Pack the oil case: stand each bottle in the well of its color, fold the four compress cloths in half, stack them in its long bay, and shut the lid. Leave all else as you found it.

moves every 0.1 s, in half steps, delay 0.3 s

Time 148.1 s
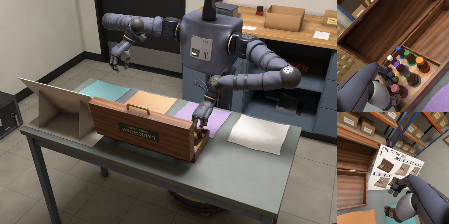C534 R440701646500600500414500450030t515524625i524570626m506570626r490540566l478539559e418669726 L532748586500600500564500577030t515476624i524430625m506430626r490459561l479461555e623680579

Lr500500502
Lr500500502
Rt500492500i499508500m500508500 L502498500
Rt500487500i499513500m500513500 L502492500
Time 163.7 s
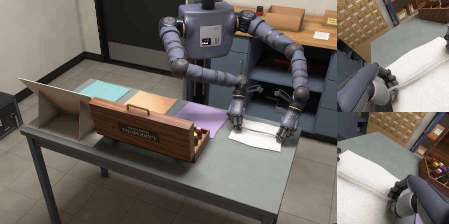C534 R586766612514599490458496409003t516540623i523559625m506559624r490543556l478542551e512699641 L630766592483598504543504590004t516461623i524441625m506441625r489457556l478458551e663699686

R500472500 L498472500
R498470500 L498468500e508476501
R498466500 L500466500
R500464500 L500464500
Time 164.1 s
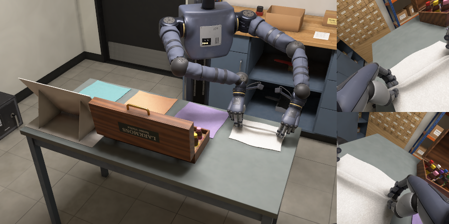C534 R586761612514599490458496409003t516540623i523559625m506559624r490543556l478542551e512696641 L630761592483598504543504590004t516461623i524441625m506441625r489457556l478458551e664696686

R500464500 L500464500
R500462500 L500462500
R500462500e496488498 L500464500
R500464500 L500464500
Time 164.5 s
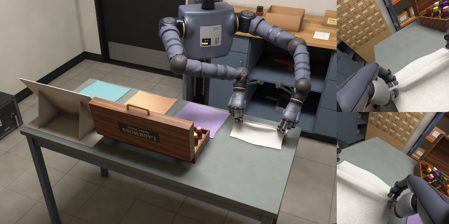C534 R586754612514598490458496409003t516540623i523559625m506559624r490543556l478542551e511693640 L630754592483598504543504590004t516461623i524441625m506441625r489457556l478458551e666692687

R500464500 L500464500
R500462500 L500462500
R500464502 L500462500
R500464500 L500464500
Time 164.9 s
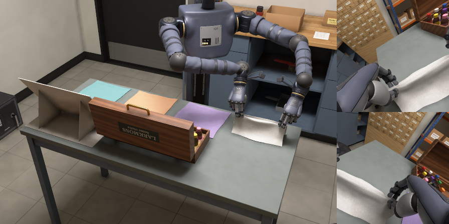C534 R586746612514599490458496409003t516540623i523559625m506559624r490543556l478542551e510690639 L630746592483598504543504590004t516461623i524441625m506441625r489457556l478458551e667688687

R500466500 L500466500
R498470500 L500470500
R498476500 L500476500e502484502
R500480500 L500480500e500482498
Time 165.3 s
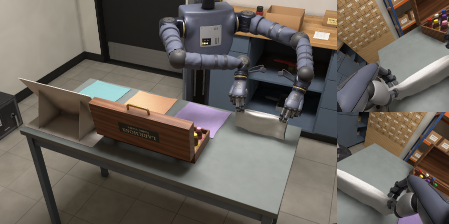C534 R586738612514599490458496409003t516540623i523559625m506558624r490543556l478542551e510685639 L630739591483598504543504590004t516461623i524441625m506441625r489457556l478458551e668685688

R500486500 L498486500
R500492500 L498492502
R500496500
hold
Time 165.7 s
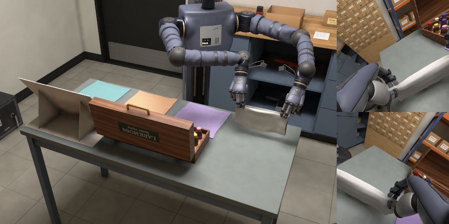C534 R586733612514599490458496409003t516540623i523559625m506559624r490543556l478542551e509682638 L630733591483598504543504590004t516461623i524441625m506441625r489457556l478458551e668681688

hold
hold
hold
hold
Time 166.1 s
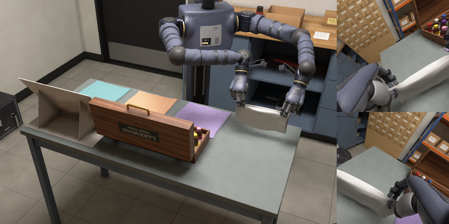C534 R586732612514599490458496409003t516540623i523559625m506558624r490543556l478542551e509681638 L630732592483598504543504590004t516461623i524441625m506441625r489457556l478458551e668681688

hold
R496500502498500498500 L498498502500498500500
R494500504498498498500 L496498506500494500500
R488500503500494500500 L493498512500494500500
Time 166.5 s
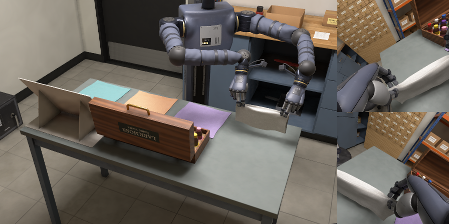C534 R586732612514599490458496409003t516540623i523559625m506558624r490543556l478542551e509681638 L630732592483598504543504590004t516461623i524441625m506441625r489457556l478458551e668681688

R484498505500492500500 L491498517500492500500
R479498507500490500500 L486498523500490500500
R475498506500488500500 L482498527500488500500
R469498510500486500500 L478496532500486500500
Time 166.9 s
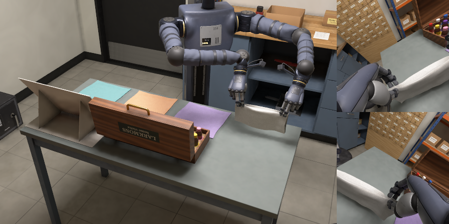C534 R585732613515598489459496409003t516540623i523559625m506558624r490543556l478542551e507681638 L629732593483598504540504592004t515461623i524441625m506441625r489457556l478458551e669680689

R465496512500484500500 L473496538500484500500
R461496511500480500500 L471496544500480500500
R457496511502478500500 L467496548500478502500i498508497e516472525
R457498513502478500500 L464496550502478502500
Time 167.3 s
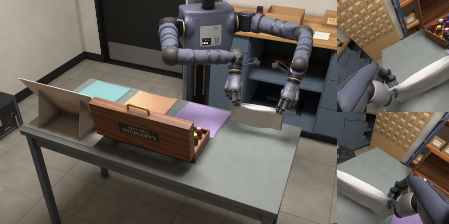C534 R579731614515598490468496405003t516540623i523559625m506558624r490543556l478542551e500681638 L626731598482598502532504595004t515460623i524441625m506441625r489457556l478458551e673677693

R457498513500478500500 L464496550502478500500
R459496511500478500500 L464496550500478500500
R459496511500478500500 L462496551500478500500
R461496511500478500500 L462496549502478500500
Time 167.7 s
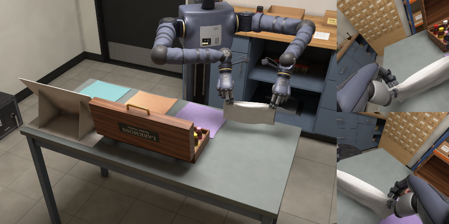C534 R571731617517598493482496402003t517540623i523559625m506558624r490543556l478542551e486680638 L619731608482598499517504599004t514460623i523441625m506441625r489457556l478458551e676672699

R463496511500478500500 L463496547502478500500
R465498510502480500500 L463498545502480500500
R469498510502482500500 L465498542500482500500
R473498508500484500500m500494497 L471498536500484500500e491494487
